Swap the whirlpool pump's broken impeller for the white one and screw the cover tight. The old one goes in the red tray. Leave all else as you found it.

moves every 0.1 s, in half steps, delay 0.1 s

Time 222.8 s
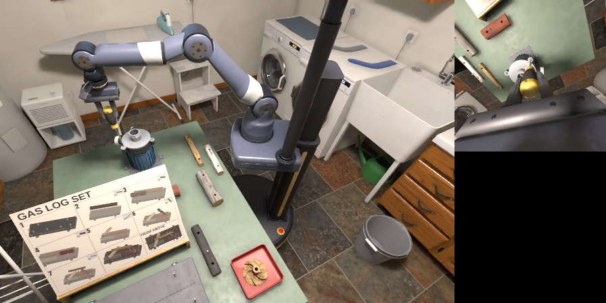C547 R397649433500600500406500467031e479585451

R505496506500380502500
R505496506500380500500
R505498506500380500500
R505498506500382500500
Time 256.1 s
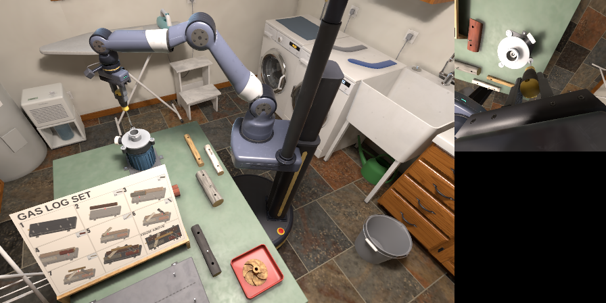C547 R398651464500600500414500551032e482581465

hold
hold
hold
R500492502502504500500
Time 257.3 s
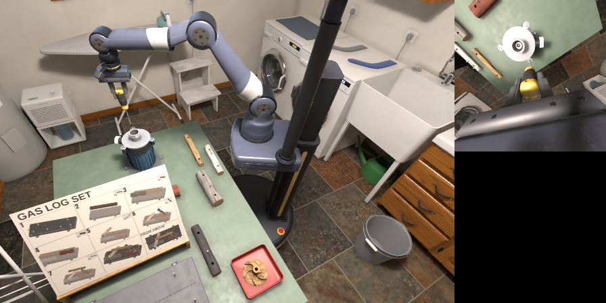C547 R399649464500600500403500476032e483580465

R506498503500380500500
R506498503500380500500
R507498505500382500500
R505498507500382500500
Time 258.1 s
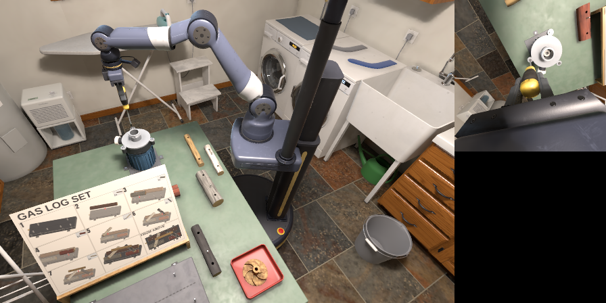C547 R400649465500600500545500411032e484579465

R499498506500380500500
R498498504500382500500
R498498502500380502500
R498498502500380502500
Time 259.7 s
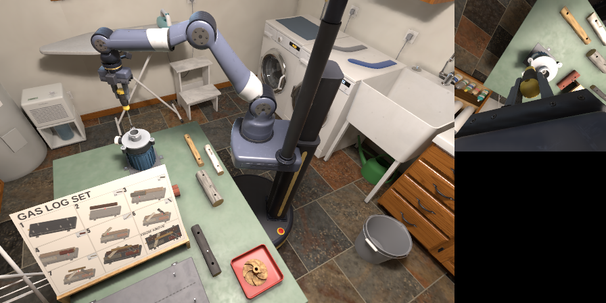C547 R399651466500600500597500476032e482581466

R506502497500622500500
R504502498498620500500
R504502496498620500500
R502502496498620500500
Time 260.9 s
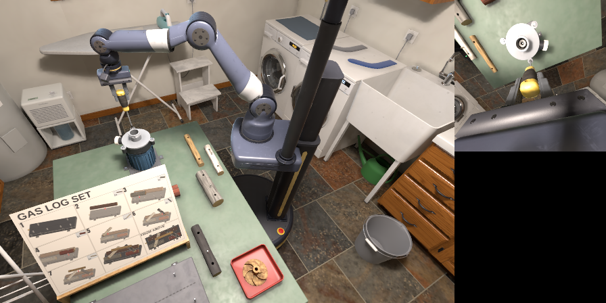C547 R399652464500600500403500477032e482581465

R496504502500622502500
R496504504500620500500
R496504504500610500500
R498504504500572500500
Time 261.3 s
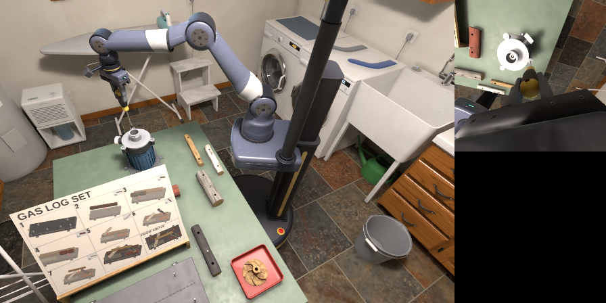C547 R398652464500600500420500561031e482581465

hold
hold
hold
R502492502502504502500
R502484502502500502500
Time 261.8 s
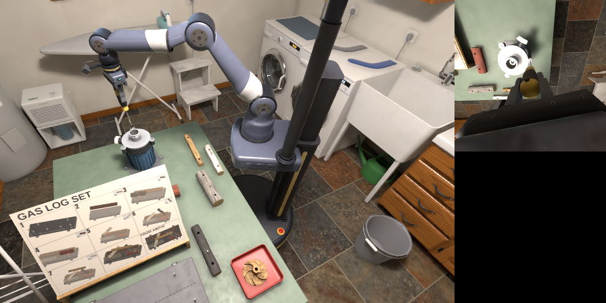C547 R398652464500600500434500576031e481581465

R504484500500456502500
R506492497500408500500
R506496497500386500500
R506496499500382500500
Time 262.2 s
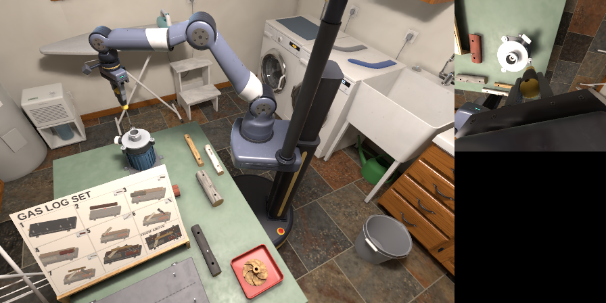C547 R398650464499600500414499551031e482581465

R508498499500380500500
R508498501500380500500
R506498501500382500500
R506498503500380500500
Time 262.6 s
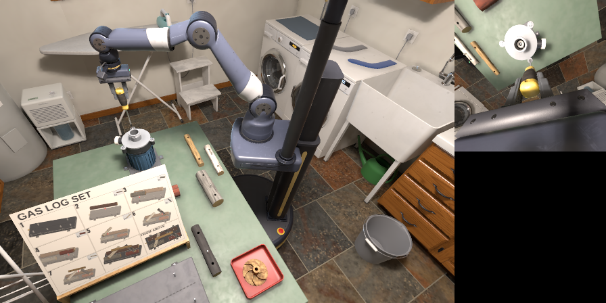C547 R399649464500600500406500465031e483580465

R507498505500380500500
R507498505500380500500
R505498506500382500500
R505498506500382500500
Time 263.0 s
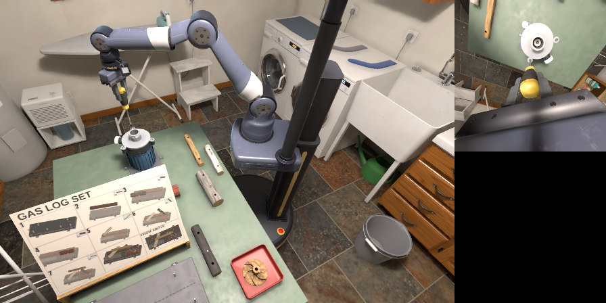C547 R400649464500600500469500405031e483580465

R503498508500380502500
R503498506500380502500
R501498506500380500500
R499498506500380500500
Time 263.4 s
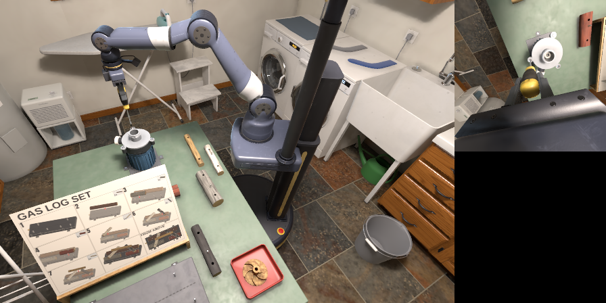C547 R400650465500600500554500416031e484579465

R498498504500382500500
R498498502500380502500
R498498502500382502500
R498498502500380500500
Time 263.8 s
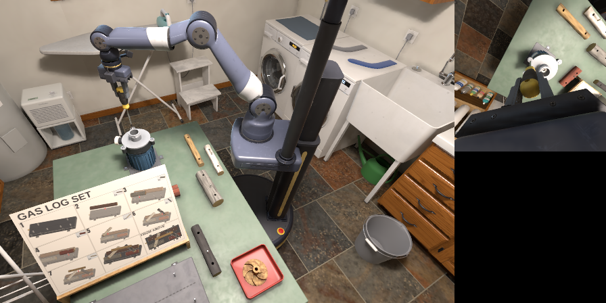C547 R399650466501600500599500489031e483580466

R498498500500382500500
R498500498500388502500
R500506500500430502500
R502514500500482500500
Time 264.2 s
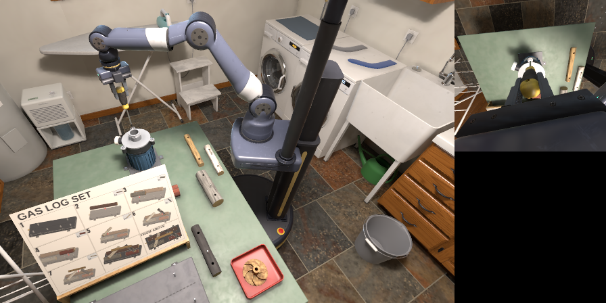C547 R398650466500600501572499569031e482581466

R504512502500546500500
R506504503500594500500
R506502503498614500500
R506502501498618500500
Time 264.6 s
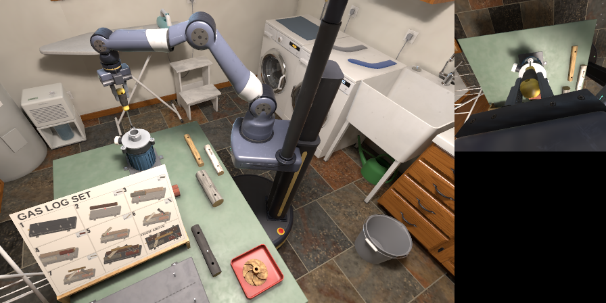C547 R399652466500600501587500550031e482581466

R506502499500620500500
R506502499500620500500
R506502497498620500500
R506502497498622500500
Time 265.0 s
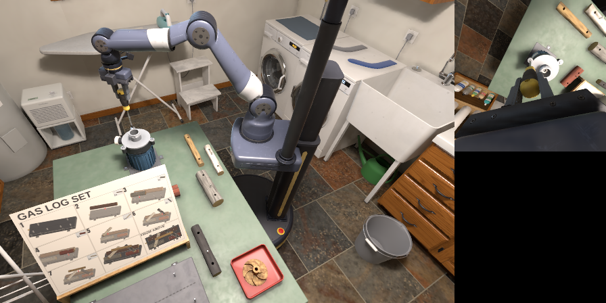C547 R400652466500600500594500466031e483580466

R504502496500620500500
R502502496500620500500
R502502496498622500500
R500502496498622500500
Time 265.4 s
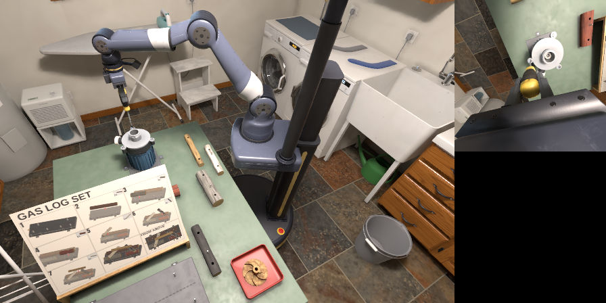C547 R400652465501600500533500406031e483580465

R500502496500620500500
R498502496500620500500
R498502498500622502500
R498502498500622502500
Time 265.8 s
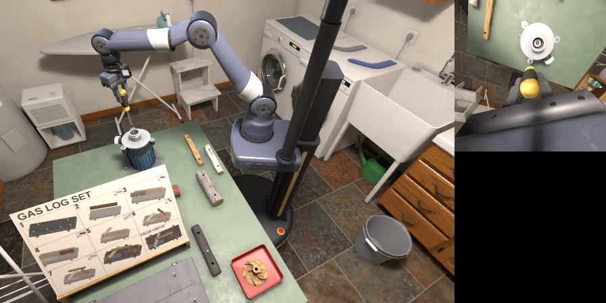C547 R400652464501600500448500415031e483580465

R496502500500620502500
R496502500500620500500
R496502502500620500500
R496502502500618500500
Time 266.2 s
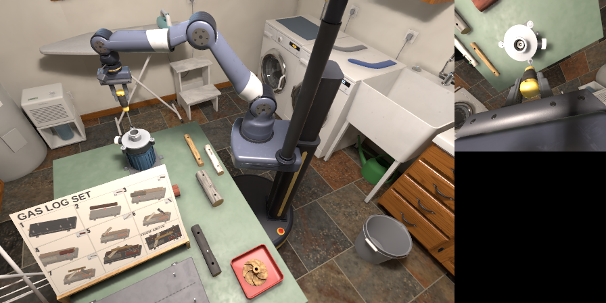C547 R399652464500600500401500488031e482581465

R496502504500618500500
R498502504500614500500
R500502504502570500500
R502502502502528500500
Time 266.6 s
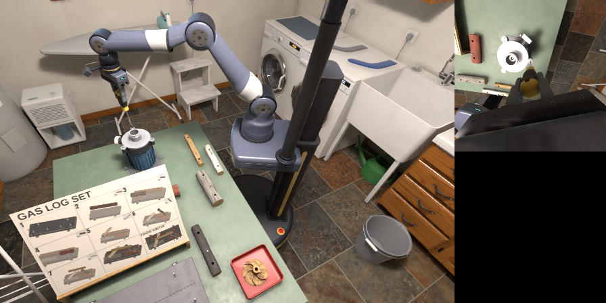C547 R398652464500600500426500567031e482581465

R502502502
hold
hold
R502492502500504500500
R502484502500500500500
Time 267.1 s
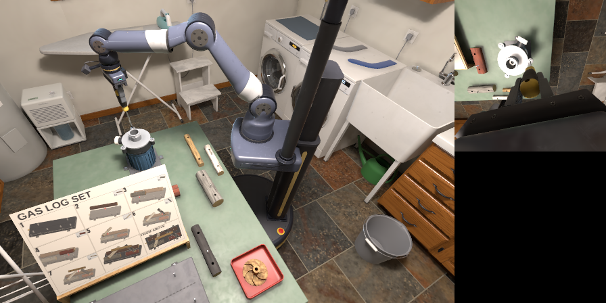C547 R398652464500600500435500576031e481581465

R504484500500456502500
R506492497500408502500
R506496497500386500500
R506498499500382500500
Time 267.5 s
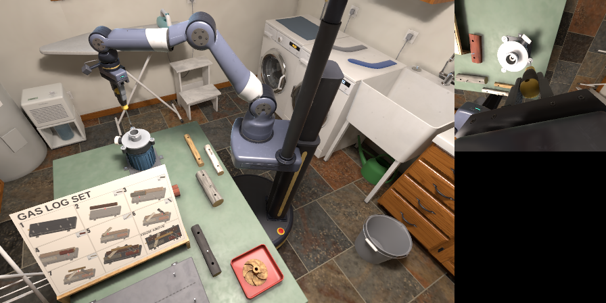C547 R398650464499600500414499551031e482581465

R508498501500382500500
R508498501500382502500
R508498501500380502500
R506498503500382500500
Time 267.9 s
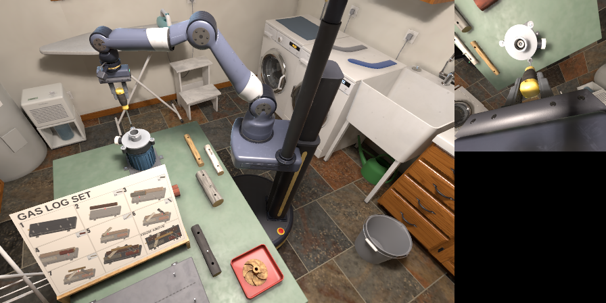C547 R399650464500600500407500465031e483580465

R507498505500380500500
R505498506500382500500
R505498506500380500500
R505498506500380500500
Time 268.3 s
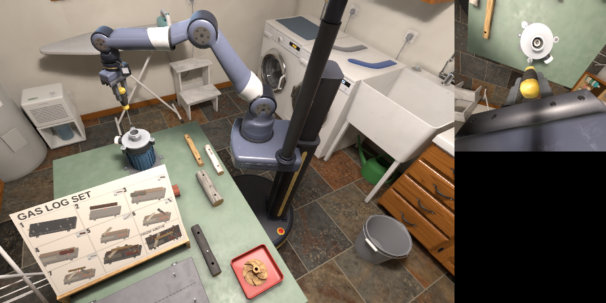C547 R400650464500600499468500405031e484580465

R503498506500380502500
R503498506500380502500
R501498506500380500500
R499498506500380500500
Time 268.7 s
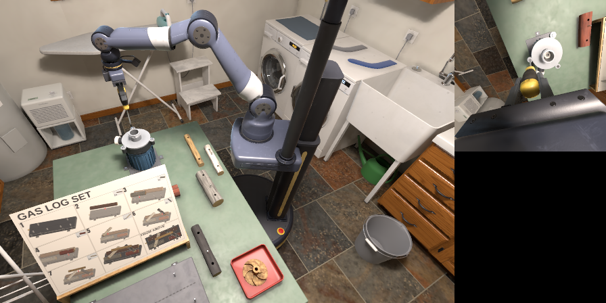C547 R400650465500600500554499416031e484580466

R499498506500380502500
R498498504500380502500
R498498502500382502500
R498498500500382502500
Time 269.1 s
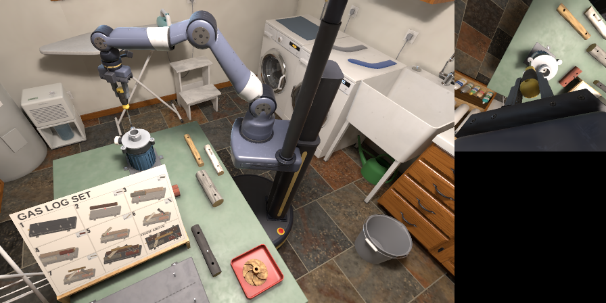C547 R399650466501600500600499491031e483580466

R498496498500380502500
R498498498500390500500
R500508500500430500500
R502516502500484500500
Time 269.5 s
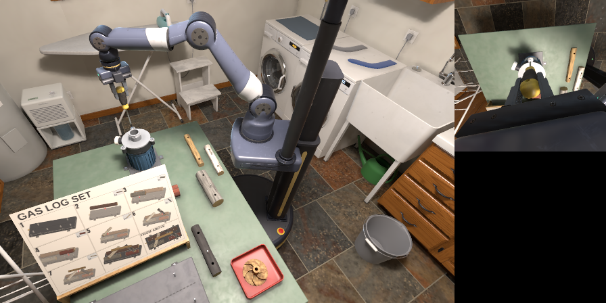C547 R398650466501600500571499570031e482581466

R504512502500546500500
R506504503500594500500
R506502503500614500500
R506502501500618500500
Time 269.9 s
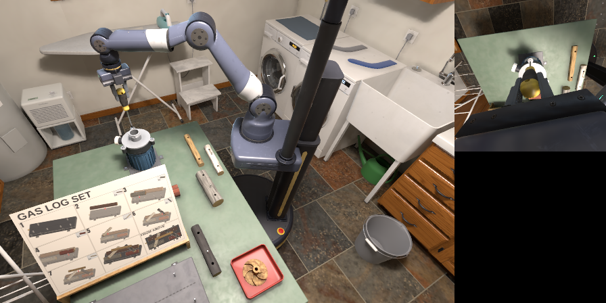C547 R399652466500600500587500550031e482581466

R506502499500618500500
R506502499500620500500
R506502497500620500500
R506502497498620500500
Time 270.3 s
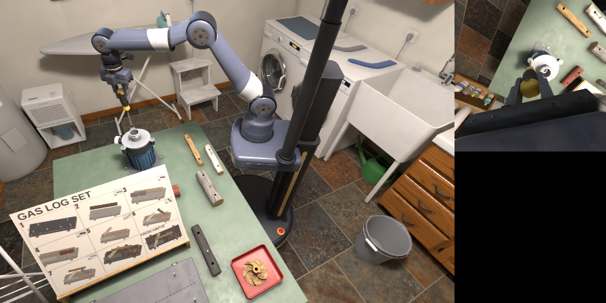C547 R400652466501600500594500466031e483580466

R504502498498622500500
R502502496498622500500
R502502496500622500500
R502502496500620500500
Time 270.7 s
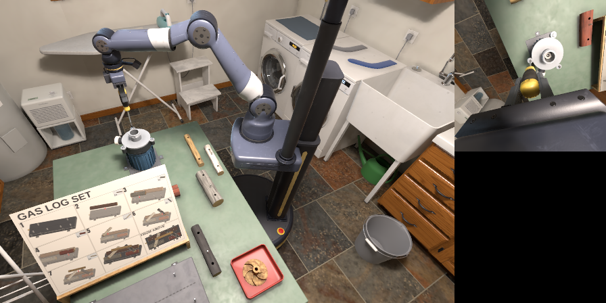C547 R400652465500600500532499405031e483580465

R500502496500622500500
R498502496500622500500
R498502498500620500500
R498504498500618502500
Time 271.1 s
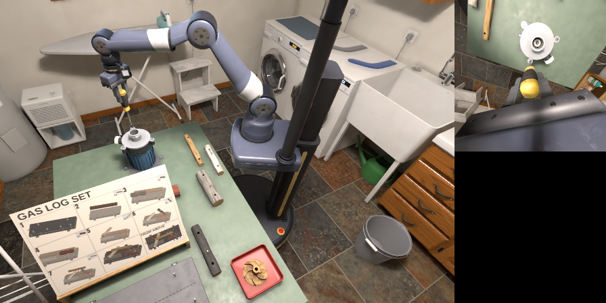C547 R400652464500600500446500416031e483580465

R496502500500620502500
R496502500500622500500
R496502502500622500500
R496504502500620500500
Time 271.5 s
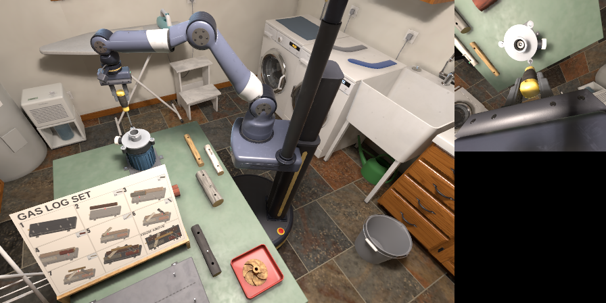C547 R399652464500600500401500487031e482581465

R498504504500620500500
R498504504500612500500
R500504504500570500500
R500502502502526500500
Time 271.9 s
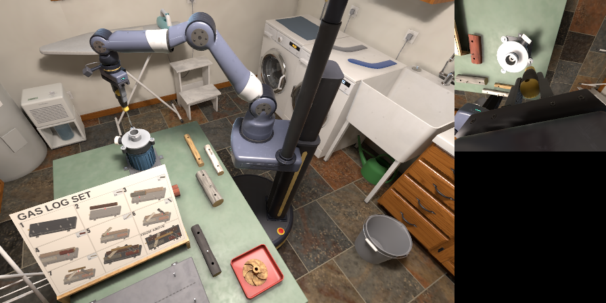C547 R398652464500600500426500568031e482581465

hold
hold
R502492502500506502500
R502484502500500502500
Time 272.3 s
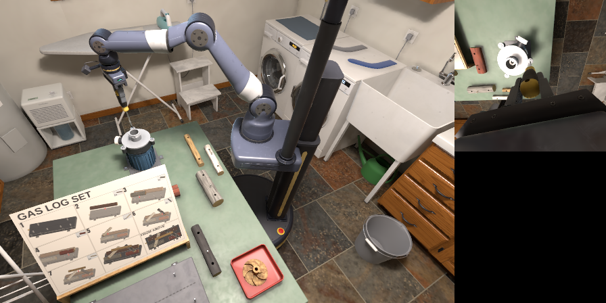C547 R398652464500600500434500575031e481581465

R504484500500456500500
R506492497500408500500
R506498497500386500500
R508498499500380500500
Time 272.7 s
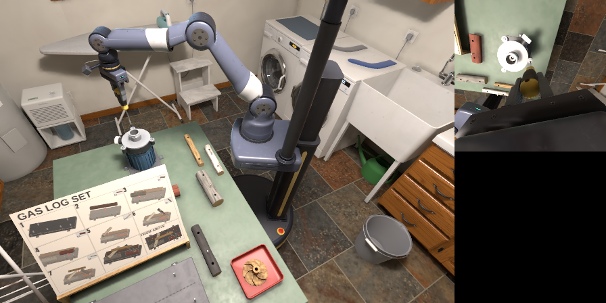C547 R398650464500600500414500551031e482581465

R508498499500380500500
R508496501500382502500
R506498503500382502500
R506498503500382500500
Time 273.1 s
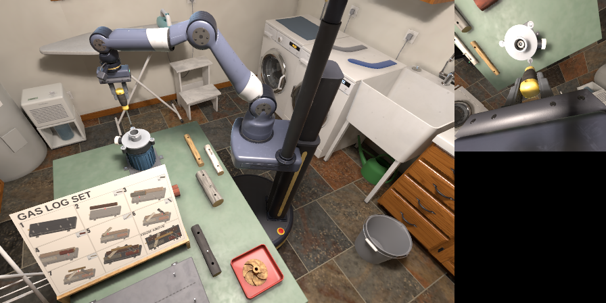C547 R399650464500600500406500465031e483580465

R506498503500380500500
R505498506500382500500
R505498506500382500500
R505498506500380500500
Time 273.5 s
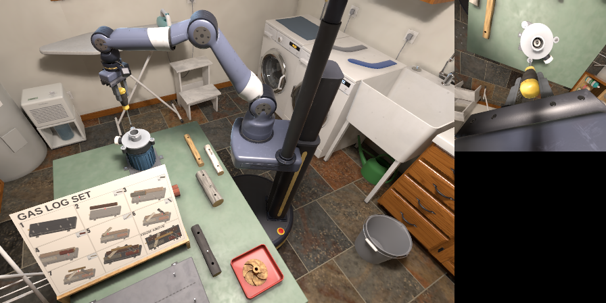C547 R400650464500600500469500405031e484580465

R503498506500380502500
R501498508500380502500
R501498506500380500500
R501498506500380500500
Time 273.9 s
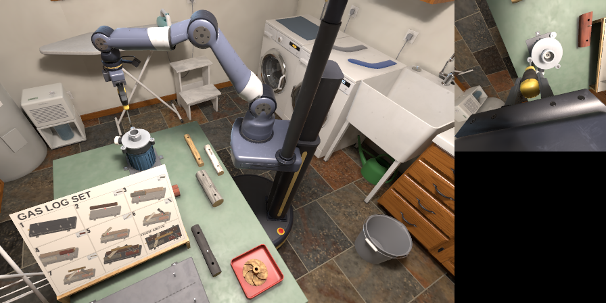C547 R400650465500600500555500416031e484580466

R498498504500380502500
R498498504500384502500
R498498502500380502500
R498498500500378500500
